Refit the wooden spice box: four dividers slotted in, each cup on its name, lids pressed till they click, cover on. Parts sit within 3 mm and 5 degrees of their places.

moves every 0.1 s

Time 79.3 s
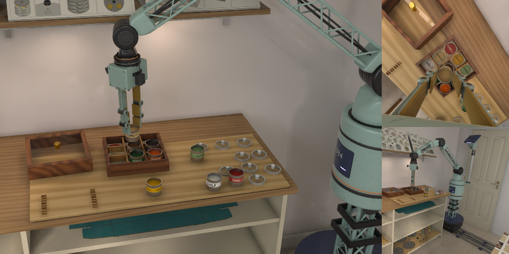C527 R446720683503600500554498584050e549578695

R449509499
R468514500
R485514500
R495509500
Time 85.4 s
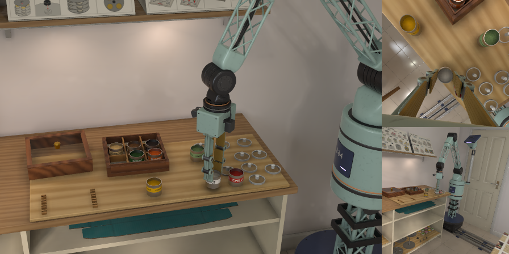C527 R521739640499600500554500584050e579555665

R463473512
R450478517
R441485519
R437490521
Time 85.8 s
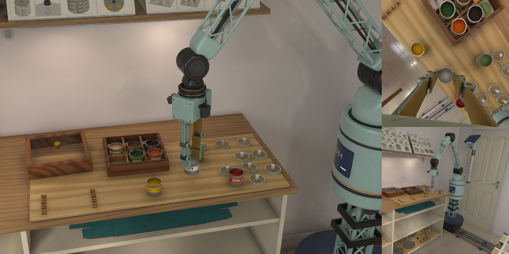C527 R500730647502600500554499584050e574556672

R436490522
R436490521
R437491521
R437491521
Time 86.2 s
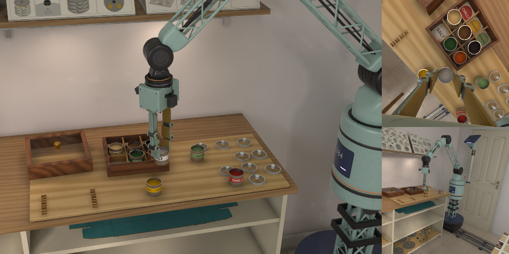C527 R474725655502600500554499584050e563566678

R437491521
R437492521
R439494521
R446499518
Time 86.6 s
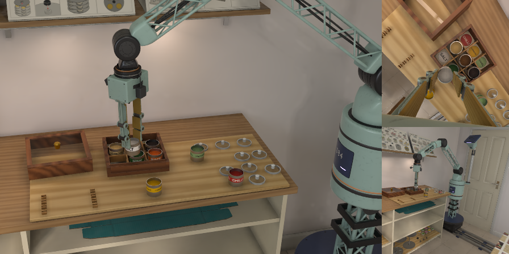C527 R451722663502600500554499584050e550579683

R456504514
R472509508
R486511504
R496508501
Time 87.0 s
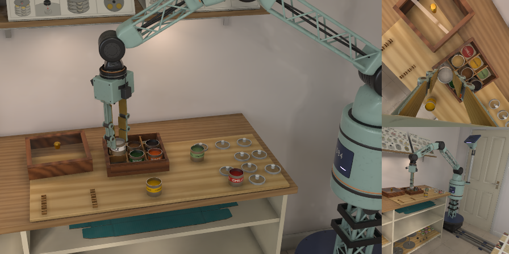C527 R438725667501600500554500584050e542590685

hold
hold
hold
hold
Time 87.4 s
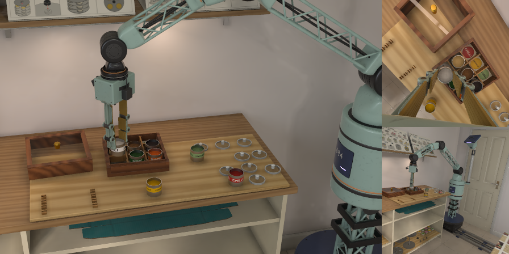C527 R438725667500600500554500584050e543589685

R499510500
R499520500
R499529500
R500529500
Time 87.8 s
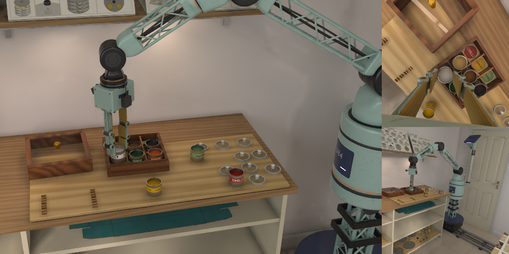C527 R438734667501600500554500584050e540593685

R500523500
R500515500500500500514
hold
R500501500
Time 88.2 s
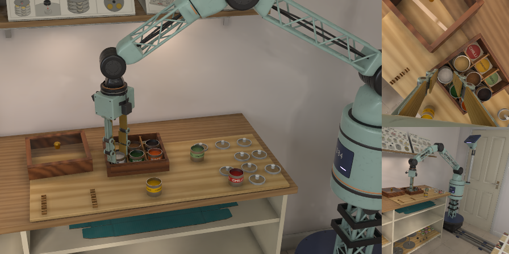C527 R438739667501600500554500584057e538596684

R500501500
hold
hold
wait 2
R500491500
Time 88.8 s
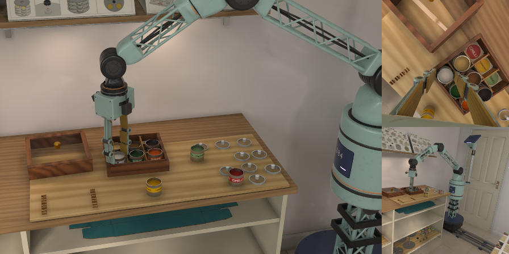C527 R438739667500600500554500584065e538596684

R502481498500500501500
R510472489500500502500
R521473477502500503500
R534484463504500505500
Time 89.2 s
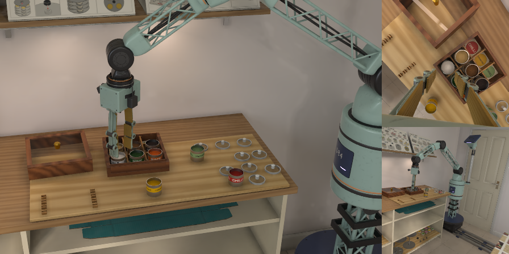C527 R444729661497600501555501584065e545587682

R544495453506500508500
R549502447508500510500
R549502447508500510500
R544503453506500507500
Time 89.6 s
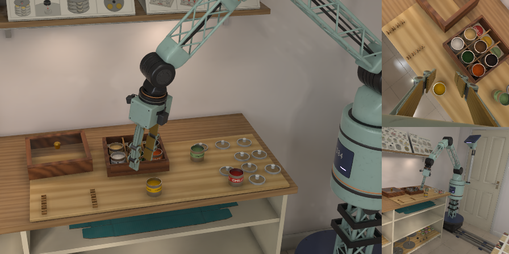C527 R461730642483598509554501584065e561572666

R537505461504500504500
R523508474503500502500
R512510486
R504507495500500499500
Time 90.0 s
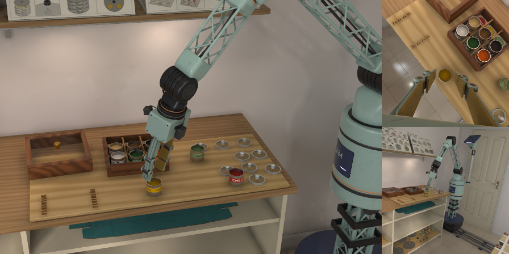C527 R473733630478596514555500584065e568569656

hold
hold
hold
hold
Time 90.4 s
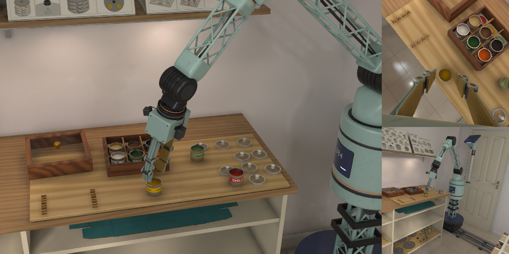C527 R473733630478597514555500584065e568569655

hold
R500509501500499500500
R501517501500497500500
R501521501
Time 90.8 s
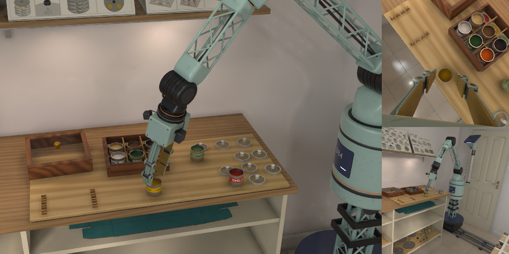C527 R473738631478597513552500585065e566571655

R501517500500499500475
R500511500
hold
R500500500
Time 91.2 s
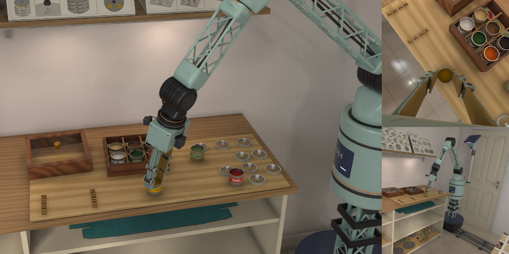C527 R473741631478597513552500585051e564574654

hold
hold
hold
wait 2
R500491501
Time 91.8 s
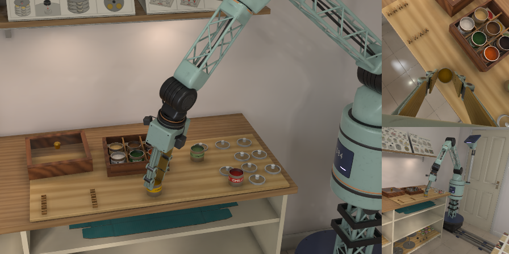C527 R473742630478597513552500585051e564574654

R499480503
R497464512
R492457524
R486462542
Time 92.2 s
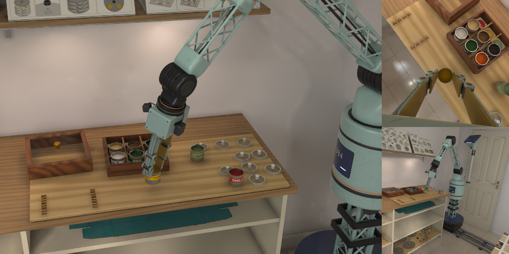C527 R471729635477597513552501585051e569566659

R481475557
R477489566
R477494568
R478495567
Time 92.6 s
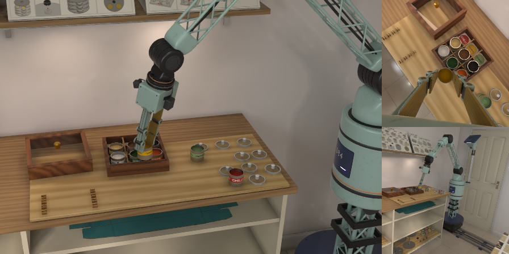C527 R462722661479597512552501585051e566563676

R478495567
R478496568
R478498566
R480502558
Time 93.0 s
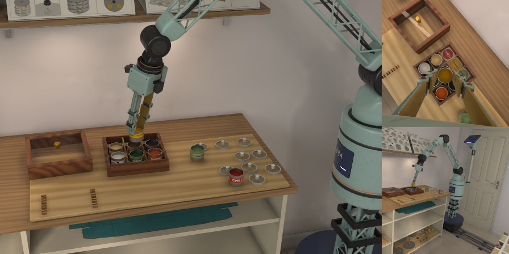C527 R453720688479597512552501585051e562564692

R484506547
R490511530
R495511515
R499508504
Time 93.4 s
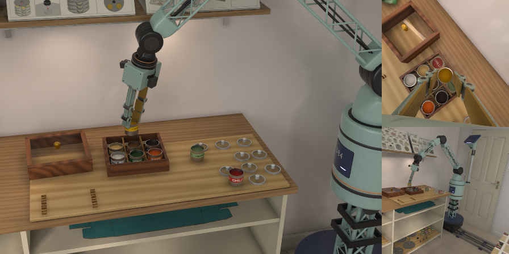C527 R448724703479597512552501585051e557568699

hold
R501500499
hold
hold
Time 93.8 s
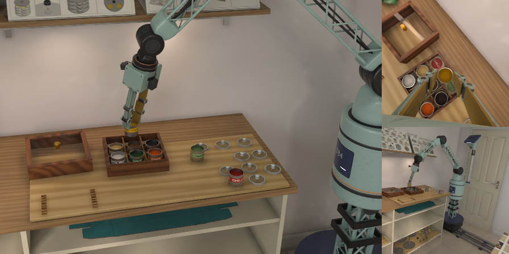C527 R448725703478597513552500585051e557568699

R501509500500501500500
R501519500500502500500
R500529500500502500500
R500529499
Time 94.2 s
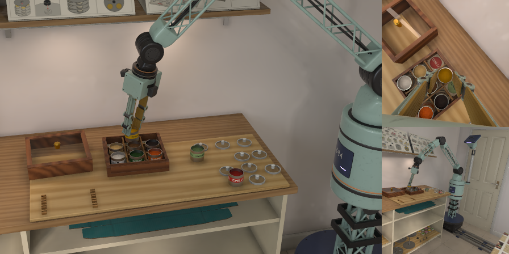C527 R448733703479597514554500584051e554571699

R501523499
R500514500500500501514
R500504500
hold
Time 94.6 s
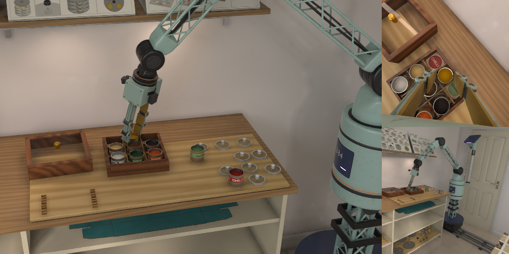C527 R448738703478597514554500584065e551575698

R501501500
hold
hold
hold
R500491500
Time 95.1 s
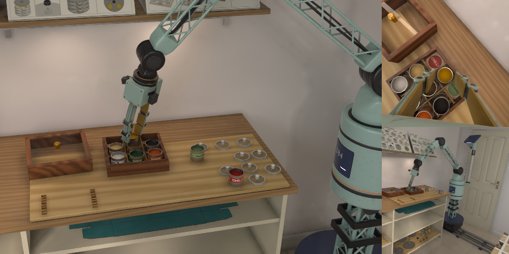C527 R448738703478597514554500584065e551575698

R502482499
R514473496
R528473492
R546483488
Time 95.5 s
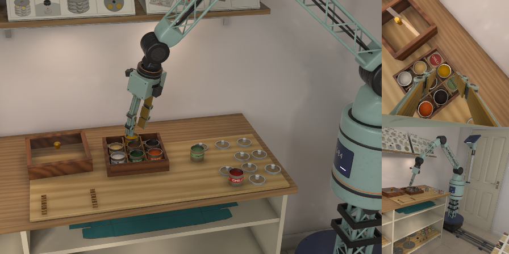C527 R454729701478597514554501584065e558567698

R559495484
R567503482
R570503481
R570504481
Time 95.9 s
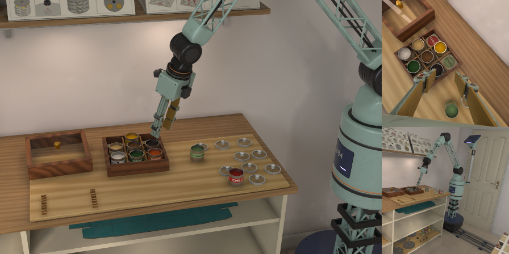C527 R480728694476596514554502584065e572554693

R567505482
R560505484
R551507487
R534510492
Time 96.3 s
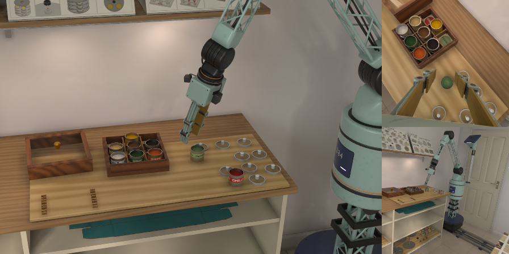C527 R505730687476596514554502584065e583546688

R519512497
R507509499
hold
hold
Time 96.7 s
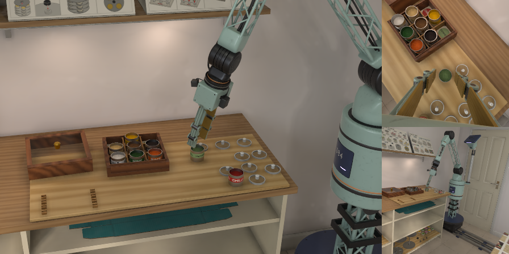C527 R510733686477596514554501584065e582547687

hold
hold
hold
R501509501
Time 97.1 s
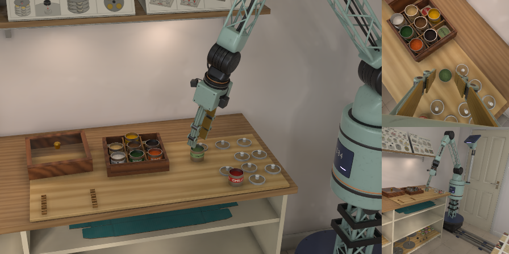C527 R510733686478597514554500584065e582547687

R502518501
R501522500
R501517500500500500475
R501510500
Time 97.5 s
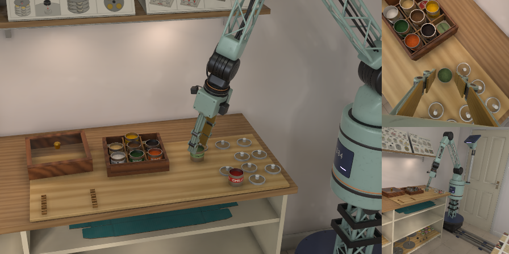C527 R511741687479597514554500584065e576551686

hold
R500500500
hold
hold
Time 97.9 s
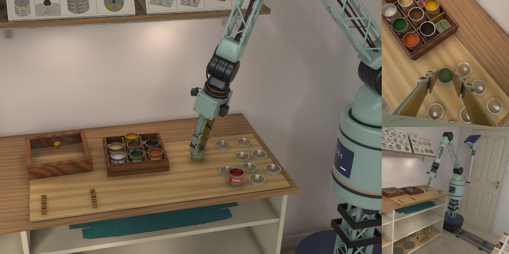C527 R511742687479597514554500584051e576552686

hold
hold
hold
R497492501
R491484503
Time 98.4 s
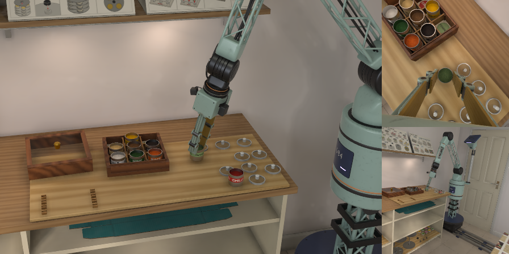C527 R510740687478597514554500584051e576552686

R478475510
R464472517
R451472522
R443473525
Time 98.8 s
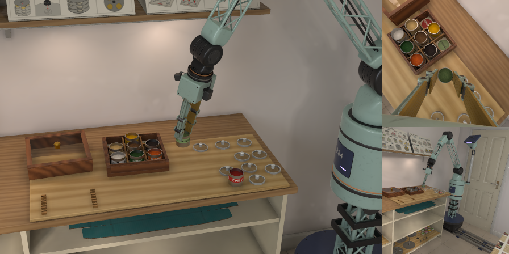C527 R494728694480597513554500584051e578549692

R439475527
R441478527
R447487525
R455497521
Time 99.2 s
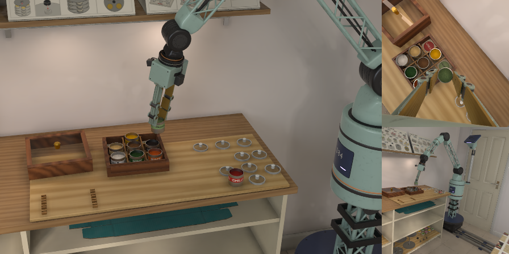C527 R470721704481597513554500584051e571554699

R471507513
R487512506
R497509502
R500504500
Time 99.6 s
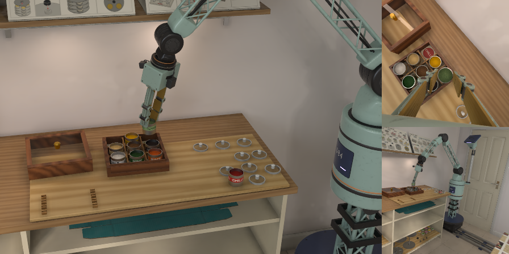C527 R465725706479597514554500584051e566559701

hold
hold
hold
hold
R501509500
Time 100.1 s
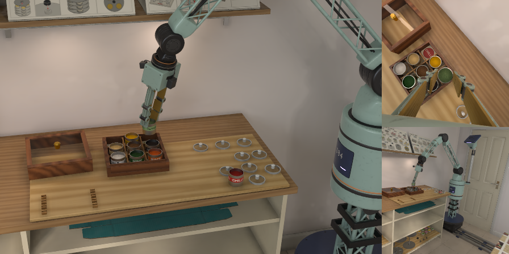C527 R465725706478597514554500584051e566559701

R501519500
R501529500
R500530500
R500523499
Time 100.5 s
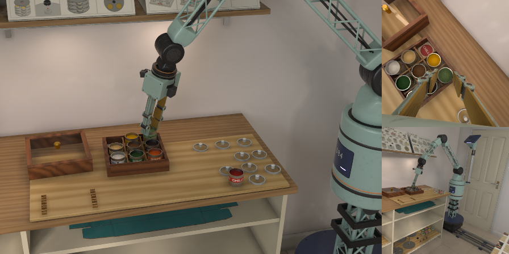C527 R465735706479597514554500584051e561564700

R500514499500500501514
R501505500
R500501500
hold
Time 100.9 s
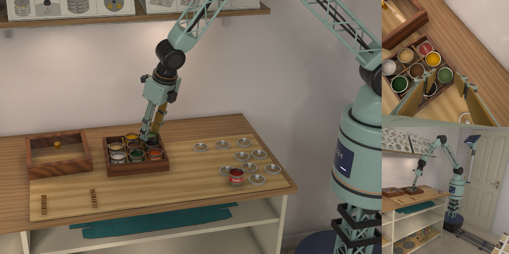C527 R465738706478597514554500584065e559566700

hold
hold
R500492500
R502484499
R509475494
